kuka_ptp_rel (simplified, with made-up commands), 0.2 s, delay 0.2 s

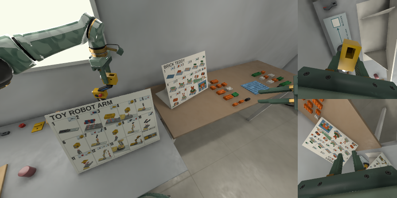R joints 109 98 -89 114 -90 66 87, 477 -422 302, 57 40 -72, -82 18 -55, 27. L joints 111 34 -92 75 -125 120 -91, 598 233 280, 0 3 -100, -100 2 0, 38. Torso joints 253. Base. Head 3 46. Camera 183 4 568, 70 3 -72, 5 -100 0

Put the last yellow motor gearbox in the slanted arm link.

L: PTP_REL {A1 -0.01, A2 -0.03, A3 -0.01, A4 -0.05, A5 0.01, A6 -0.01, A7 -0.02}
L: GRIP(0.4)
